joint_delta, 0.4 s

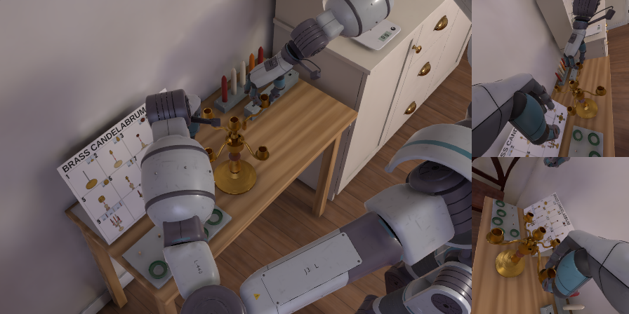R joints 101 42 -106 114 56 -45 33, 640 -23 278, 11 -9 -99, 63 78 0, 18, tips 21 36 153, 30 76 155, 6 73 154. L joints 67 68 -49 112 90 -66 -12, 616 300 410, -1 -1 -100, -64 77 0, 37, tips 21 -29 153, 30 -86 154, 6 -87 154. Torso joints 550. Base. Camera -68 888 1485, 41 -45 -79, -75 -67 -1

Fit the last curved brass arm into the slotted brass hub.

R495499504499497503507485t503527491i499482493m501492497 L499500500499501501499499t500500500m500499500 B500500500
